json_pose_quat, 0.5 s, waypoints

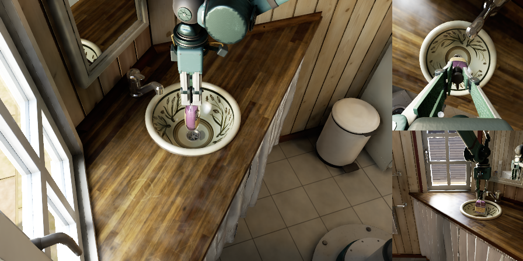R 726 -532 107, 0 0 -100, -34 -94 0, 28. Camera 937 168 879, -19 -58 -79, -95 30 0
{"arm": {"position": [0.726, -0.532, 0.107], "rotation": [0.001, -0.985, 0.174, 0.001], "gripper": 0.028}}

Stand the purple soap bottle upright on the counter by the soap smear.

{"arm": {"position": [0.770, -0.463, 0.182], "rotation": [0.001, -0.985, 0.174, -0.002], "gripper": 0.023}}
